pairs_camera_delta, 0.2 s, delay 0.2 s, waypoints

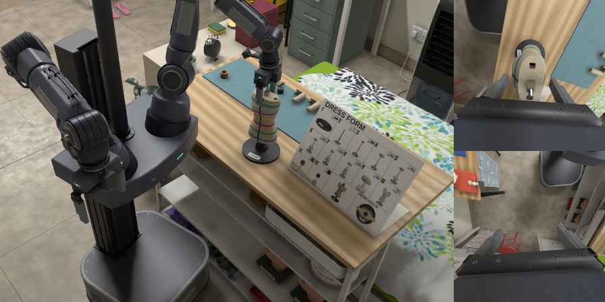R -292 120 1165, -3 73 68, 56 -55 62, 110. L 139 -199 1761, -2 74 68, 56 -55 62, 83. Base. Camera 1320, 3 -73 -68

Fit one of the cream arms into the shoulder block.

R: position x=+0 y=-1 z=+0 | L: position x=+1 y=-22 z=-21 rotation rx=+0.5 ry=-0.6 rz=+0.0 | base forward=+0 left=+0 turn_left=-0.1
